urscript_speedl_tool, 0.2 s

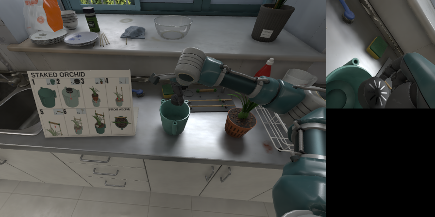R 60 396 441, 13 99 -1, -22 4 97, 34, tips 15 13 124, 15 78 125, 7 45 63, -11 43 56, -22 42 51. Base. Head -15 46. Camera 578, 0 72 69, 100 0 0

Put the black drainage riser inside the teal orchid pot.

speedl(in_tool([0.032, -0.057, 0.013, 0.02, 0.01, -0.12]), a=5)
rq_move(205)
set_thumb([0.000, 0.000, 0.000])
set_index([0.000, 0.000, 0.000])
set_middle([0.000, 0.000, 0.000])
set_ring([0.000, 0.000, 0.000])
set_little([0.000, 0.000, 0.000])
set_base([0.000, 0.000, 0.00])
set_head([0.00, 0.00])
